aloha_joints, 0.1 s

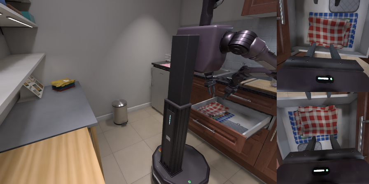R joints 54 33 -84 93 -57 -25 45, 445 -35 833, 12 29 -95, 99 -1 13, 48. L joints 55 44 -86 97 -53 -20 39, 445 102 829, 12 -29 -95, -99 1 -13, 47. Torso joints 813. Base. Camera -758 -618 1356, 43 81 -39, 88 -48 -2
[0.961, 0.764, -1.503, 1.696, -0.919, -0.349, 0.681, 0.43, 0.942, 0.579, -1.461, 1.631, -0.987, -0.443, 0.782, 0.44, 0.813, 0.000, 0.000, 0.000]

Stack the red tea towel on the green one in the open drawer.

[0.993, 0.784, -1.481, 1.751, -1.025, -0.340, 0.757, 0.43, 0.964, 0.582, -1.439, 1.685, -1.094, -0.447, 0.880, 0.44, 0.813, 0.000, 0.000, 0.000]
